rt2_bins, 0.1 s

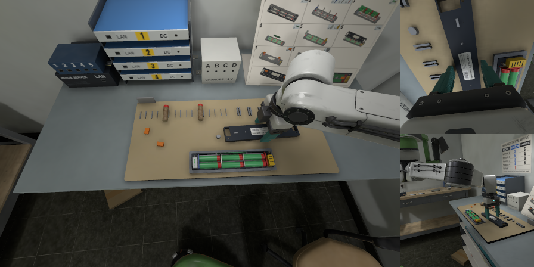R 773 85 36, 0 0 -100, -92 -39 0, 61. Base. Head 18 65. Camera 500 214 473, 40 13 -91, 31 -95 0

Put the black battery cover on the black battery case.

0 128 128 125 128 128 128 88 128 128 128 128 128
